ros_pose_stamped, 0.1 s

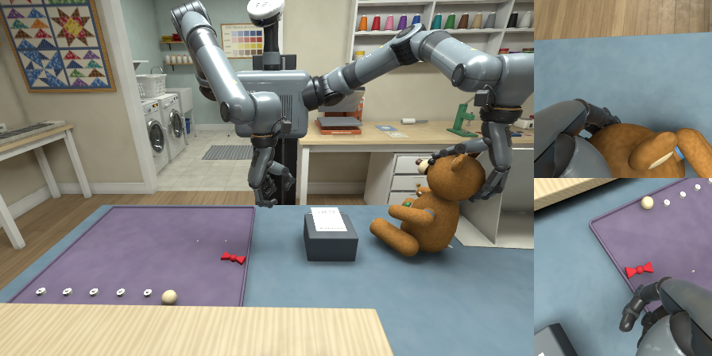R 521 67 152, -17 58 -80, 41 -69 -59, 17, tips 17 23 107, 26 70 109, 6 43 74, -13 40 67. L 511 472 218, -41 -44 -80, -53 -59 60, 96, tips 17 15 121, 29 -104 123, 6 -107 123, -17 -97 121. Base. Camera 1102 101 469, -90 -11 -42, -11 99 -2
right_pose: {position: {x: 0.5214, y: 0.0671, z: 0.1517}, orientation: {x: -0.920, y: -0.226, z: 0.014, w: 0.319}}
right_gripper: {position: 0.0166}
right_thumb: {thumb_x: 0.0172, thumb_y: 0.0234, thumb_z: 0.1073}
right_index: {index_x: 0.0260, index_y: 0.0695, index_z: 0.1086}
right_middle: {middle_x: 0.0056, middle_y: 0.0433, middle_z: 0.0744}
right_ring: {ring_x: -0.0131, ring_y: 0.0403, ring_z: 0.0667}
left_pose: {position: {x: 0.5113, y: 0.4718, z: 0.2177}, orientation: {x: 0.885, y: -0.341, z: -0.118, w: 0.296}}
left_gripper: {position: 0.0960}
left_thumb: {thumb_x: 0.0174, thumb_y: 0.0150, thumb_z: 0.1209}
left_index: {index_x: 0.0289, index_y: -0.1040, index_z: 0.1229}
left_middle: {middle_x: 0.0056, middle_y: -0.1066, middle_z: 0.1233}
left_ring: {ring_x: -0.0171, ring_y: -0.0968, ring_z: 0.1208}
base: {forward: 0.0000, left: 0.0000, turn_left: 0.000}

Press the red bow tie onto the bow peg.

right_pose: {position: {x: 0.5508, y: 0.0293, z: 0.1401}, orientation: {x: -0.909, y: -0.347, z: 0.007, w: 0.230}}
right_thumb: {thumb_x: 0.0171, thumb_y: 0.0230, thumb_z: 0.1074}
right_index: {index_x: 0.0264, index_y: 0.0700, index_z: 0.1091}
right_middle: {middle_x: 0.0056, middle_y: 0.0433, middle_z: 0.0745}
right_ring: {ring_x: -0.0132, ring_y: 0.0406, ring_z: 0.0661}
left_pose: {position: {x: 0.5102, y: 0.4738, z: 0.2079}, orientation: {x: 0.883, y: -0.339, z: -0.121, w: 0.300}}
left_gripper: {position: 0.0888}
left_thumb: {thumb_x: 0.0184, thumb_y: -0.0350, thumb_z: 0.1218}
left_index: {index_x: 0.0254, index_y: -0.0662, index_z: 0.1249}
left_middle: {middle_x: 0.0056, middle_y: -0.0808, middle_z: 0.1240}
left_ring: {ring_x: -0.0150, ring_y: -0.0896, ring_z: 0.1214}
